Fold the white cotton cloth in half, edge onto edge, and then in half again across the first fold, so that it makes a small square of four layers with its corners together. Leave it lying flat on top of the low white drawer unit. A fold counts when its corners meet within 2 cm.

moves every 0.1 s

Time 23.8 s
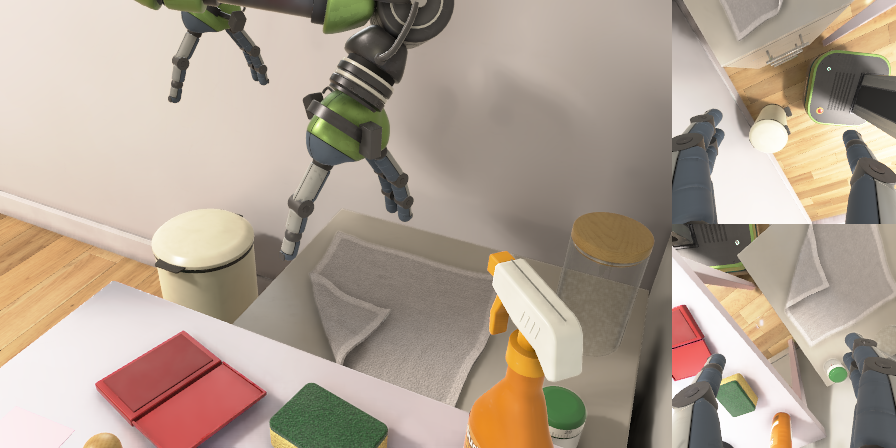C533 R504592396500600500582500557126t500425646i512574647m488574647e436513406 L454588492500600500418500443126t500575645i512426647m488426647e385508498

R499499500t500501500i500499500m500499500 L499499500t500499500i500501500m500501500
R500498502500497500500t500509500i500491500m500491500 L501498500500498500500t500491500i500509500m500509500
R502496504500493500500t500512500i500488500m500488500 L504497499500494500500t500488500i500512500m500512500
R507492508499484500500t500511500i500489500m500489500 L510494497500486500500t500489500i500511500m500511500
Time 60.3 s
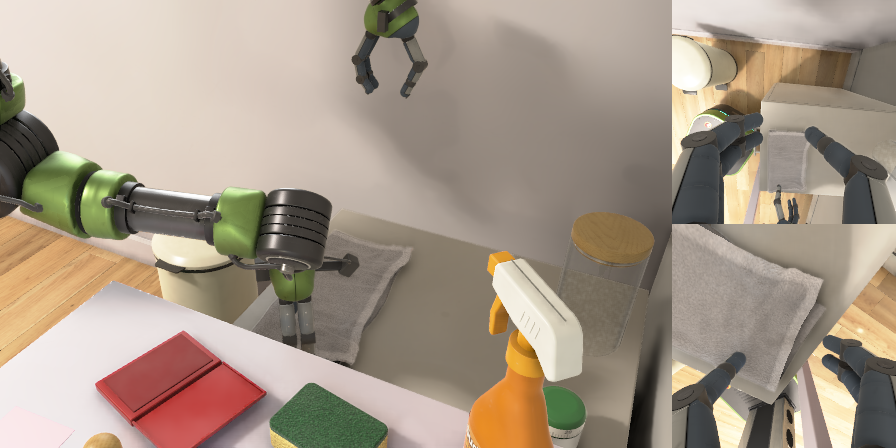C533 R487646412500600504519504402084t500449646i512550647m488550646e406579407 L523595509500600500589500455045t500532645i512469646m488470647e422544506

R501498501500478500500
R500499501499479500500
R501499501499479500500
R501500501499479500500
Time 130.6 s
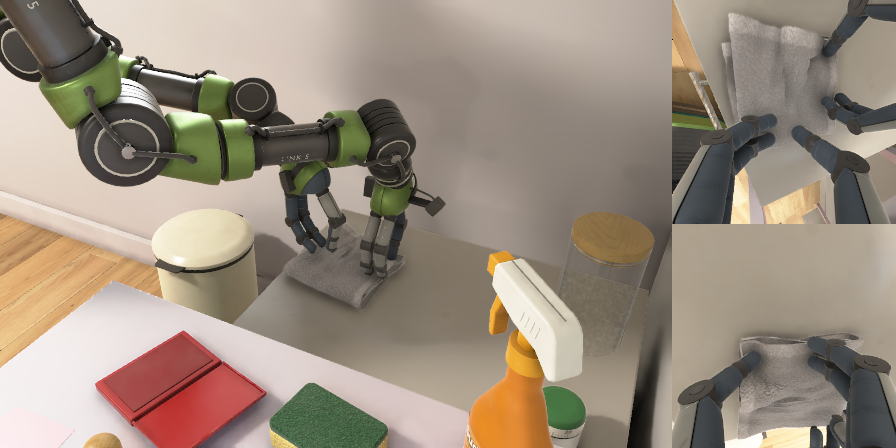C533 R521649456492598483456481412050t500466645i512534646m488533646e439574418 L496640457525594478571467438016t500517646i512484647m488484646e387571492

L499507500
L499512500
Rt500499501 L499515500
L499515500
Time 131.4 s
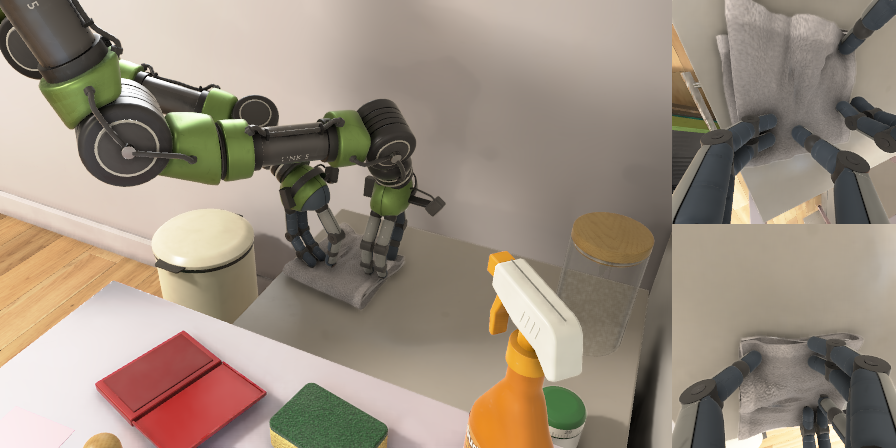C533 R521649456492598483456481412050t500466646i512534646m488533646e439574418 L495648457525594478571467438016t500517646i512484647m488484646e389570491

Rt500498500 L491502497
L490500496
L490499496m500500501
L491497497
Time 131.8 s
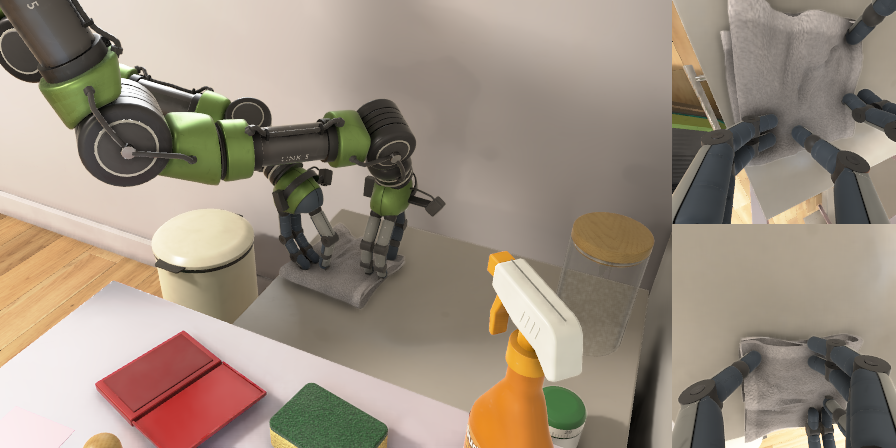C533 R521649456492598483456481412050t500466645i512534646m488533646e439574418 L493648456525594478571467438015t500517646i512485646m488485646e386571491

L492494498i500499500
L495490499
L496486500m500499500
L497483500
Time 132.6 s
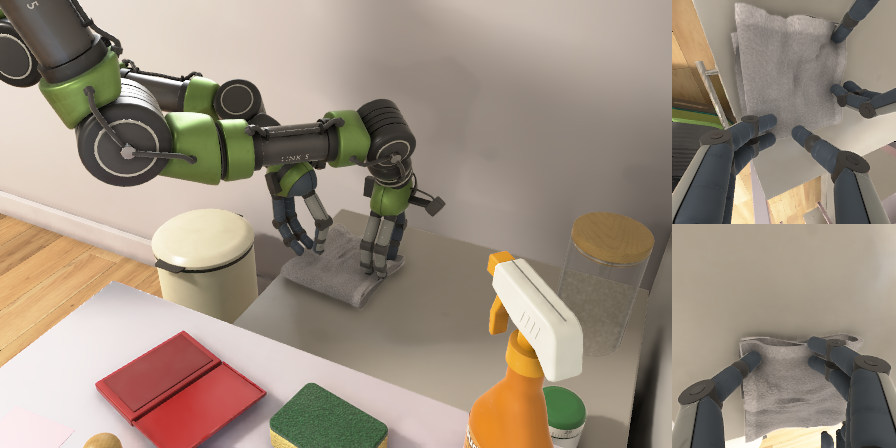C533 R521649456492598483456481412050t500466645i512534646m488533646e439574418 L491640456525594479571467438016t500517646i512484646m488484647e381573492

hold
hold
hold
hold
Rt500498501 L503499506499501499500
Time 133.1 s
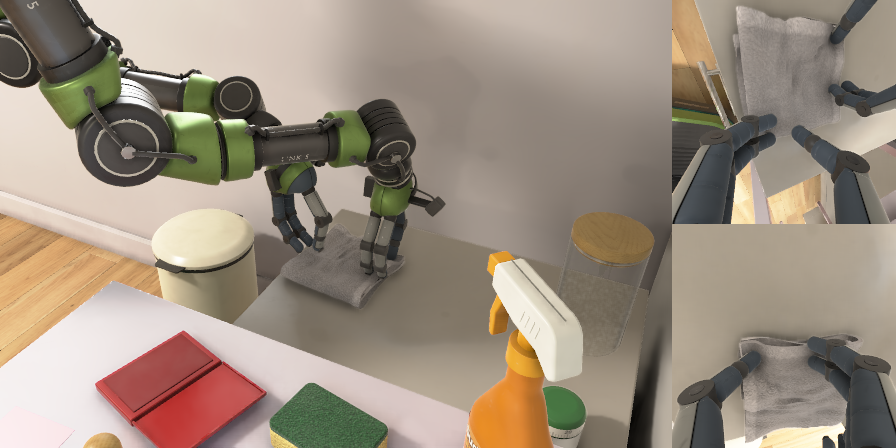C533 R521649456492598483456481412051t500466645i512534646m488533646e439574418 L491639456525594478571467438016t500517646i512484646m488484647e381573492

L508499513497501497500
L515499523495500494500
L520500531493500492500
L523500537492500490500
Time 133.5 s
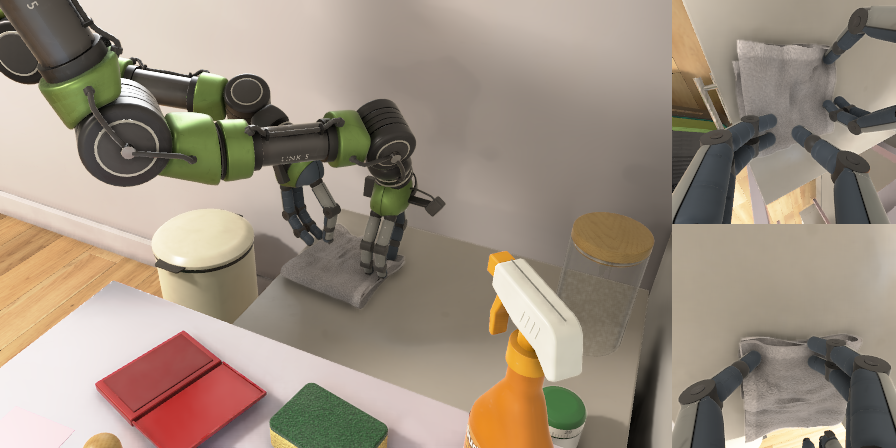C533 R521649456492598483456481412051t500466646i512534646m488533646e439574418 L494639461529592474569461439016t500517646i512484646m488484647e383573494

L524502539491500490500
L523509534492500491500
L520517527494500493500
L514520517496500495500
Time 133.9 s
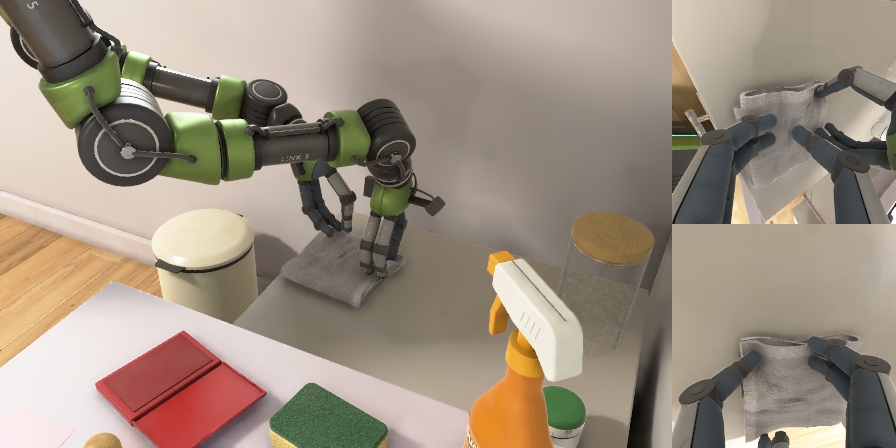C533 R521649456492598483456481412050t500466646i512534646m488533646e439574418 L502642472537586466565450443016t500517646i512484646m488484647e390570498

L508520509
L502515503
L498510501
L495505501
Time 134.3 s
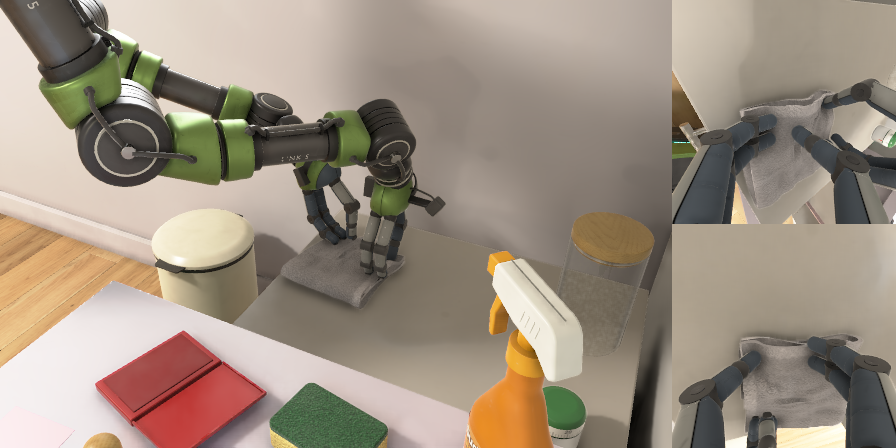C533 R521649456492598483456481412050t500466646i512534646m488533646e439574418 L504647474539585465564447444016t500517646i512484646m488484647e396567500

L493502501
L492499501
Rt500497500 L491498501
L493496501
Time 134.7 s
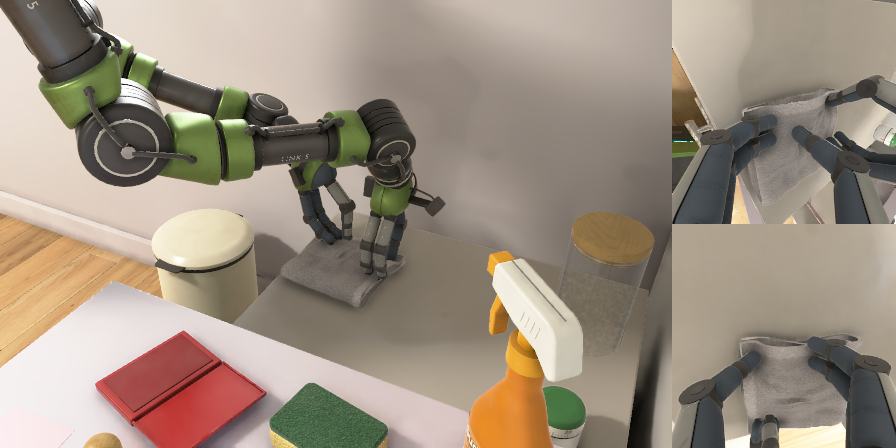C533 R521649456492598483456481412051t500466646i512534646m488533646e439574418 L502647474539585465564447444015t500517646i512484646m488485646e393568500

L495494501
hold
Rt500498500 L498496500
hold
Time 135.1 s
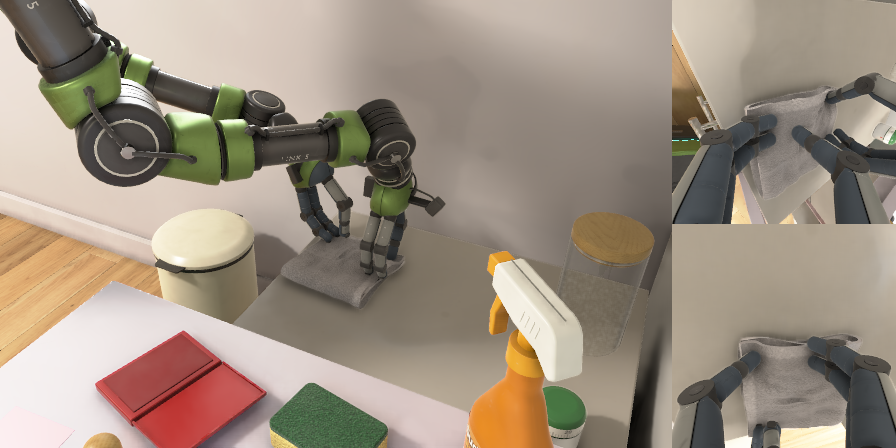C533 R521649456492598483456481412051t500466645i512534646m488533646e439574418 L501646474539585465564447444016t500517646i512484646m488484647e391569499

hold
L499499500
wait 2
R499496500500500501500 L498495500500499499500
R499490500 L497490501
R499479500 L495481502
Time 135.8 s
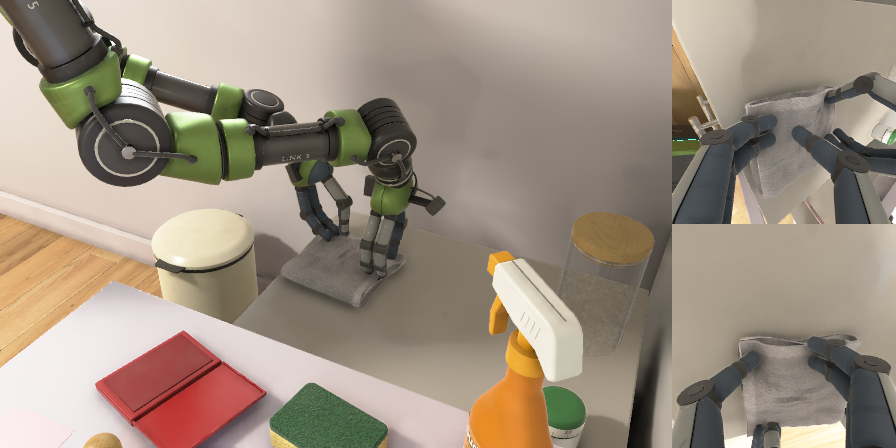C533 R521648456492598483456481412051t500465645i512534646m488533646e439574418 L501646474540585465564447444016t500517646i512484646m488484647e389570499

R499468499 L492473503
R497459494501501499500t500500501 L485465505502500502500
R495453488503501499500t500501500 L476461507504500504500
R492456479505500498500t500502500 L466463509506500507500
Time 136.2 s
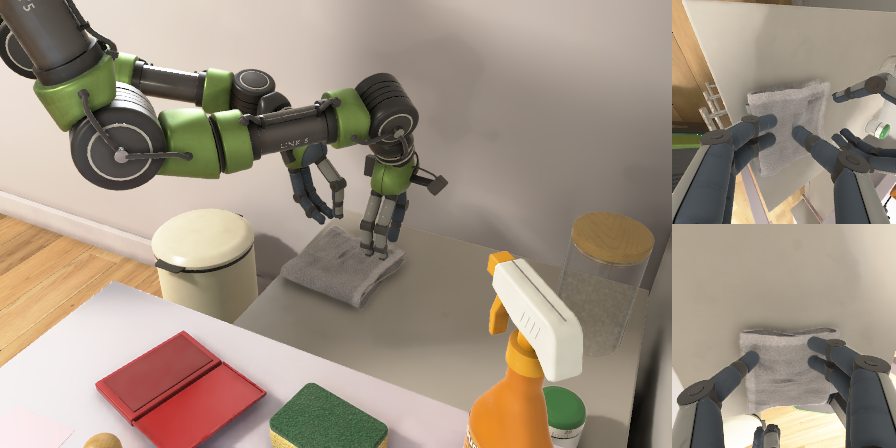C533 R520639455492598484456482412053t500464646i512533646m488533646e437575416 L498638475539585466564448444016t500517646i512484646m488484647e381573499

R489461471507500497500 L458468510508499509500
R488469465508500496500 L453475511509499511500
R487474463509500495500 L452480511510499512500
R488479466508500496500 L456484510510500511500
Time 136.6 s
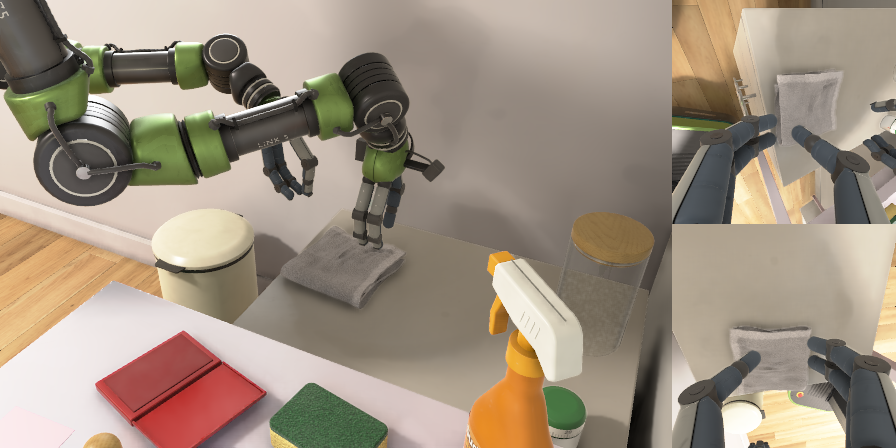C533 R517626445496600493455492411051t500466646i512533646m488533646e429578411 L484627479530592475569461440016t500517646i512484646m488484647e369577498

R489483471507500496500 L462487509509500510500
R492488478 L471491506506500508500
R495492485503500498500 L480494504504500505500
L488497502502500503500
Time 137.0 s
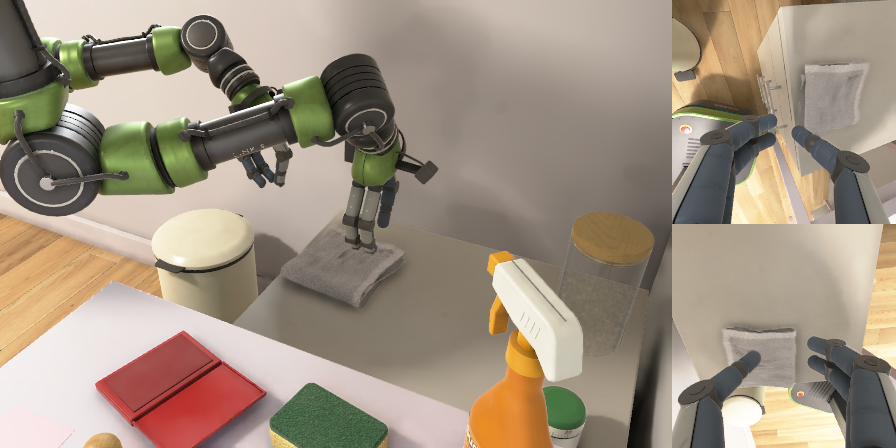C533 R515622438499600499455499411051t500466646i512533646m488533646e423578408 L473624482521596482573472437016t500517646i512484646m488484647e363578498

R498498496
hold
hold
hold
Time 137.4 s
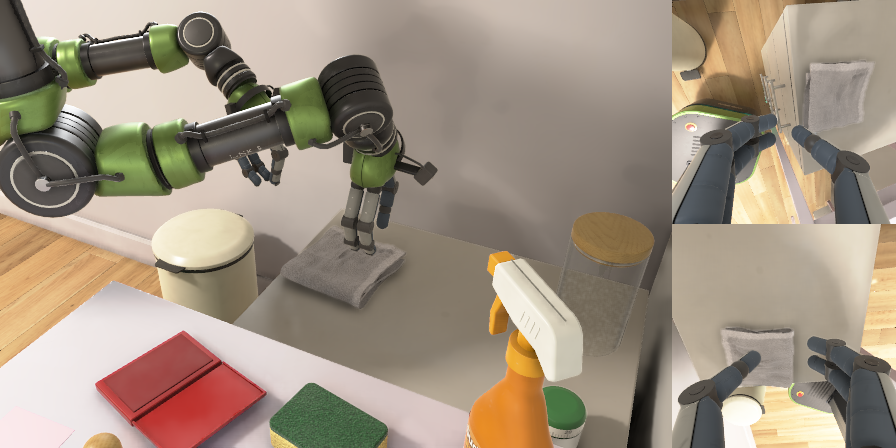C533 R514622437500600500455500411051t500466646i512533646m488533646e422579408 L472624482520597483573474437016t500517646i512484646m488484647e362578498

hold
hold
hold
hold
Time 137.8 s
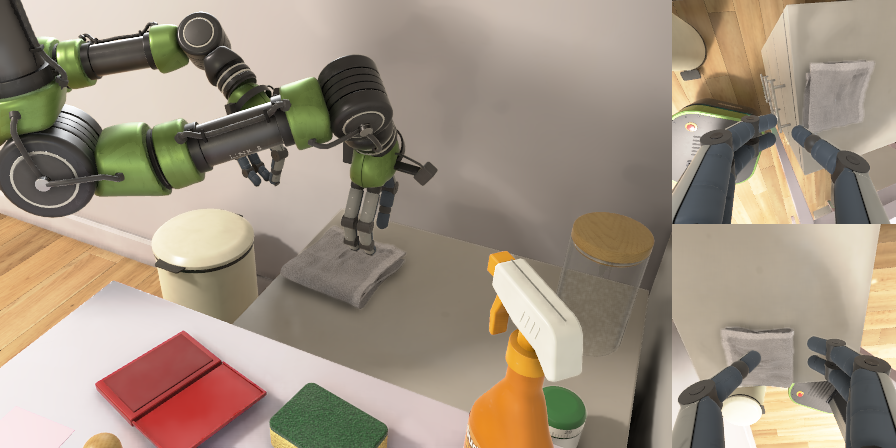C533 R514622437500600500455500411051t500466646i512533646m488533646e422579408 L472624482520597483573474437016t500517646i512484646m488484647e362578498

hold
hold
hold
hold
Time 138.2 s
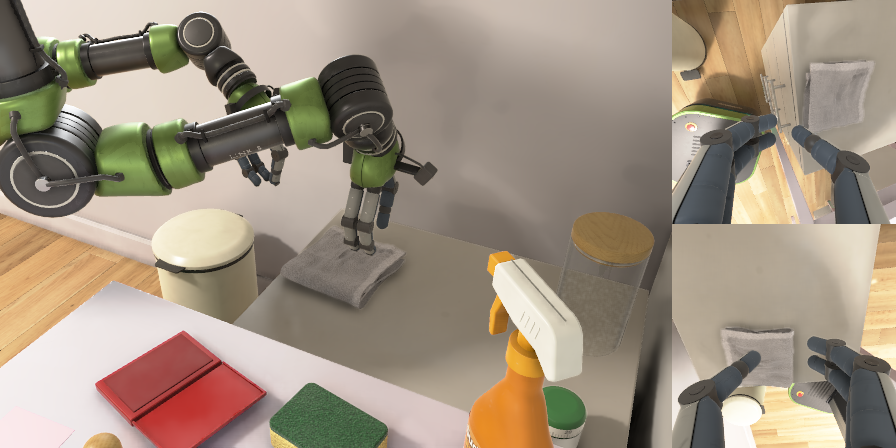C533 R514622437500600500455500411051t500466646i512533646m488533646e422579408 L472624482520597483573474437016t500517646i512484646m488484647e362578498

done
